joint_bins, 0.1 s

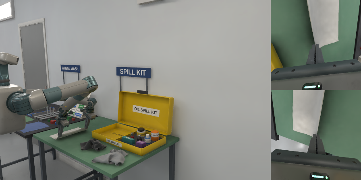R joints 104 16 -129 126 -112 34 117, 433 24 46, 0 37 -93, 0 -93 -37, 2. L joints 84 -1 -99 58 78 -98 -120, 696 25 47, 0 37 -93, 0 93 37, 2. Torso joints 734. Base. Camera -453 -1617 697, 73 66 -16, 67 -74 -1

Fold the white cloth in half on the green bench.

122 134 131 129 126 133 123 4 126 124 127 122 127 129 127 6 128 128 128 128
